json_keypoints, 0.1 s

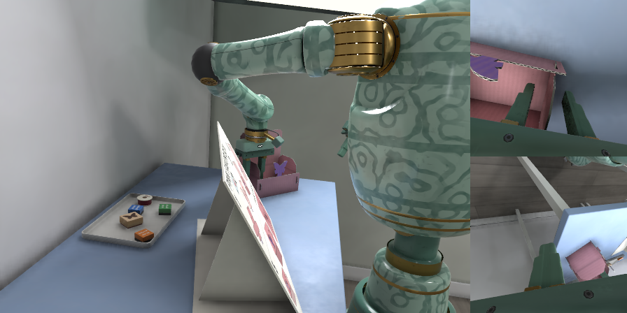R 477 -215 82, -1 60 -80, -91 33 27, 0. L 443 181 54, 0 0 -100, -3 100 0, 40. Base. Camera -517 836 467, 82 -50 -29, -51 -86 5
{"right": {"points": [478.5, -287.4, 178.0, 485.7, -218.3, 79.7, 467.6, -211.8, 85.0]}, "left": {"points": [443.1, 181.6, 174.4, 442.5, 211.6, 54.4, 444.4, 151.1, 54.5]}, "base": [0.0, 0.0, 0.000]}

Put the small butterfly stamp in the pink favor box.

{"right": {"points": [478.0, -283.8, 180.6, 485.7, -220.5, 78.4, 469.6, -210.4, 85.4]}, "left": {"points": [443.4, 181.7, 202.1, 443.1, 211.6, 82.0, 445.0, 151.1, 82.2]}, "base": [0.0, 0.2, -0.001]}
